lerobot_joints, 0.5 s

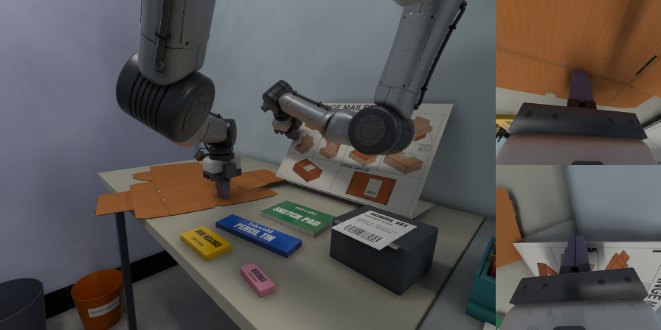R joints 6 -5 6 104 -46 -91 -16, 450 -359 158, 14 -66 -73, -3 -74 67, 0. L joints 32 -2 -62 62 29 -79 46, 455 -52 15, 0 -3 -100, -13 -99 3, 0. Torso joints 498. Base. Camera -85 368 260, 70 -67 -23, -69 -72 1
{"right_j1.pos": 5.9, "right_j2.pos": -4.9, "right_j3.pos": 6.4, "right_j4.pos": 103.8, "right_j5.pos": -45.6, "right_j6.pos": -91.3, "right_j7.pos": -16.4, "right_grip.pos": 0, "left_j1.pos": 32.4, "left_j2.pos": -1.6, "left_j3.pos": -62.2, "left_j4.pos": 61.5, "left_j5.pos": 28.8, "left_j6.pos": -79.2, "left_j7.pos": 45.8, "left_grip.pos": 0, "t1.pos": 498.4, "forward.pos": 0.0, "left.pos": 0.0, "turn_left.pos": 0.0}

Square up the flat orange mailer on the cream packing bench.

{"right_j1.pos": 5.8, "right_j2.pos": -4.6, "right_j3.pos": 6.7, "right_j4.pos": 103.6, "right_j5.pos": -45.2, "right_j6.pos": -90.8, "right_j7.pos": -16.5, "right_grip.pos": 5, "left_j1.pos": 37.7, "left_j2.pos": -13.1, "left_j3.pos": -63.7, "left_j4.pos": 43.5, "left_j5.pos": 23.4, "left_j6.pos": -68.7, "left_j7.pos": 45.1, "left_grip.pos": 0, "t1.pos": 498.1, "forward.pos": 0.0, "left.pos": 0.0, "turn_left.pos": 0.0}
